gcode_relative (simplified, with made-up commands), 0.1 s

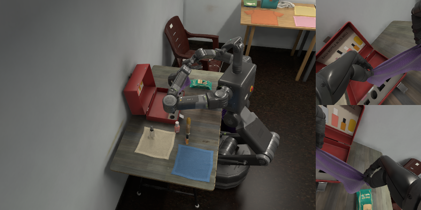R 472 -87 932, 0 8 -100, 100 0 0, 0, tips 15 35 124, 21 50 125, 7 51 125, -12 47 121, -28 49 109. L 472 94 932, 0 -8 -100, -100 -1 0, 0, tips 17 -36 125, 21 -52 126, 2 -48 124, -13 -46 122, -28 -49 109. Base. Camera -331 1431 2257, 42 -57 -71, -83 -56 -4

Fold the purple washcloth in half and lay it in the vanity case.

T1 G91 G1 X0.0 Y0.0 Z0.0 A0.0 B0.0 C0.0 S0.0
